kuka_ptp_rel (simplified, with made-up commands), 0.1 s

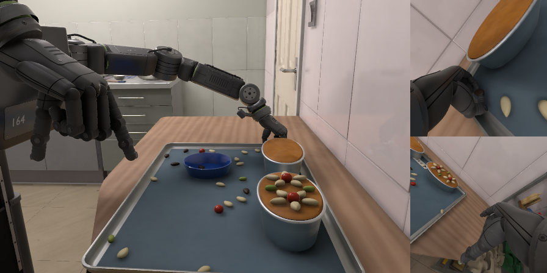R joints 116 88 -94 132 83 -76 39, 418 -309 1166, 0 0 -100, 99 13 0, 61, tips 12 -11 103, 13 89 104, 5 36 62, -8 33 55, -18 33 50. L joints 83 55 -108 60 117 -34 -30, 627 416 928, 0 1 -100, -94 35 0, 6, tips 14 -25 91, 15 -51 92, 5 -37 62, -8 -33 55, -18 -33 50. Torso joints 781. Base. Camera 607 -600 1273, -19 94 -28, 98 19 -2

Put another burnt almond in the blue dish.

L: PTP_REL {A1 0.71, A2 0.29, A3 -0.18, A4 0.55, A5 -0.47, A6 -0.37, A7 0.62}
L: GRIP(4.3)
L: SET_thumb({thumb_x 0.0, thumb_y -1.0, thumb_z -0.8})
L: SET_middle({middle_x 0.0, middle_y 0.0, middle_z -1.1})
L: SET_ring({ring_x 0.0, ring_y 0.0, ring_z -1.0})
